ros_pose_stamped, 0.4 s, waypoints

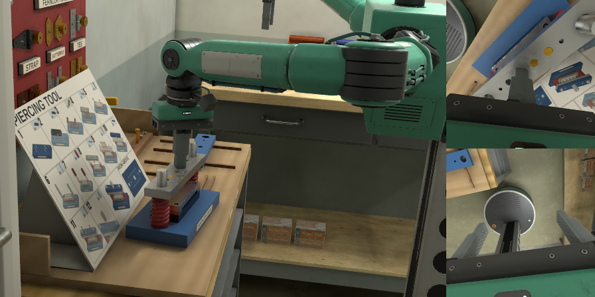R 408 -203 341, 0 1 -100, 0 -100 -1, 110. L 502 474 138, 0 0 -100, 85 53 0, 0. Base. Camera 254 1670 566, 13 -94 -31, -99 -16 6
right_pose: {position: {x: 0.4082, y: -0.2028, z: 0.3413}, orientation: {x: -1.000, y: 0.000, z: -0.002, w: 0.003}}
right_gripper: {position: 0.1100}
left_pose: {position: {x: 0.5015, y: 0.4744, z: 0.1378}, orientation: {x: 0.486, y: 0.874, z: 0.002, w: 0.001}}
left_gripper: {position: 0.0000}
base: {forward: 0.0000, left: 0.0000, turn_left: 0.000}

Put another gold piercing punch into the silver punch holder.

right_pose: {position: {x: 0.4094, y: -0.2014, z: 0.3412}, orientation: {x: -1.000, y: 0.000, z: -0.001, w: 0.003}}
left_pose: {position: {x: 0.5061, y: 0.4711, z: 0.1567}, orientation: {x: 0.459, y: 0.889, z: -0.001, w: -0.002}}
left_gripper: {position: 0.0002}
base: {forward: 0.0001, left: 0.0000, turn_left: 0.000}
